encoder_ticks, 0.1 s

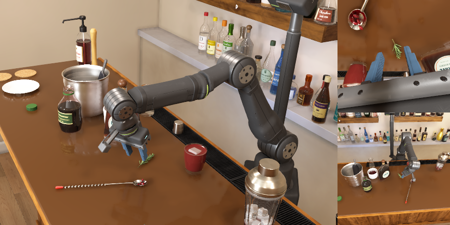R joints 45 41 50 -13 109 -32, 395 -439 63, -39 10 -91, -25 -97 0, 44. Camera 1435 -117 747, -88 -19 -44, -23 97 4
2559,2517,2618,1904,3291,1682,44

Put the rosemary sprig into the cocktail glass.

2571,2487,2695,1903,3243,1680,41
